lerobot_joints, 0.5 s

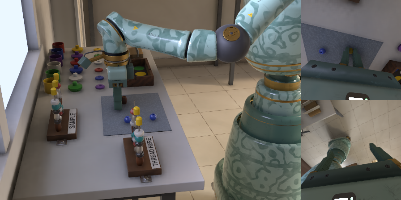R joints 2 120 20 136 -88 90 -157, 334 -307 276, 0 0 -100, 0 -100 0, 110. L joints 56 34 -39 72 90 -119 66, 570 329 17, 1 0 -100, 12 -99 0, 12. Torso joints 282. Camera 501 1329 520, -2 -90 -44, -100 2 -1
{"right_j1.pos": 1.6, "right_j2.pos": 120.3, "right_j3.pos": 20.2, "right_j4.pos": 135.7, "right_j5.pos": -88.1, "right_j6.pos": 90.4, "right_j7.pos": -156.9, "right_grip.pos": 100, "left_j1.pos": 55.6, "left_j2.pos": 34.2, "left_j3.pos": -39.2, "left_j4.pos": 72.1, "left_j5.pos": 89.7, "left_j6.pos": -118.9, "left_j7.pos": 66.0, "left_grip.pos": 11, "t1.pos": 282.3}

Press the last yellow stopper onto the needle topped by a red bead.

{"right_j1.pos": 1.5, "right_j2.pos": 120.3, "right_j3.pos": 20.3, "right_j4.pos": 135.7, "right_j5.pos": -88.1, "right_j6.pos": 90.4, "right_j7.pos": -156.9, "right_grip.pos": 100, "left_j1.pos": 60.1, "left_j2.pos": 40.6, "left_j3.pos": -39.3, "left_j4.pos": 78.6, "left_j5.pos": 102.7, "left_j6.pos": -129.5, "left_j7.pos": 74.0, "left_grip.pos": 0, "t1.pos": 282.3}
